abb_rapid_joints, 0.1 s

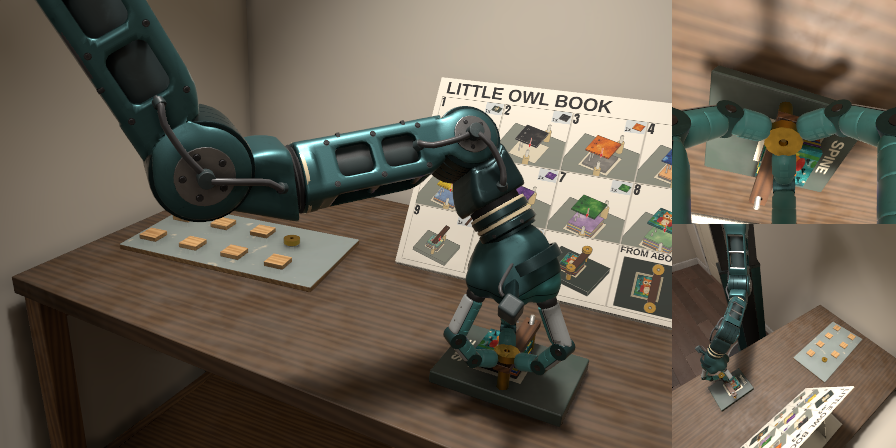R joints 24 19 77 -36 -76 -113, 470 -240 900, 5 -2 -100, -5 100 -2, 22, tips 0 -19 135, 17 10 136, -17 10 136. Torso joints 811. Base. Camera -104 -585 1330, 63 68 -39, 74 -67 2
MoveAbsJ [23.8,19.2,77.1,-36.1,-75.7,-113.1], vmax, fine, tool0;
g_MoveTo 21.7;
Set_thumb [0.0,-19.1,135.3];
Set_index [16.7,9.6,135.6];
Set_middle [-16.6,9.6,136.0];
Set_torso [811.2];
Set_base [0.0,0.0,0.0];

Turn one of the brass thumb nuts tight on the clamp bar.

MoveAbsJ [22.5,25.8,66.9,-40.3,-91.1,-88.0], vmax, fine, tool0;
g_MoveTo 6.7;
Set_thumb [0.0,-15.7,133.4];
Set_index [10.1,5.1,131.6];
Set_middle [-10.8,5.7,132.0];
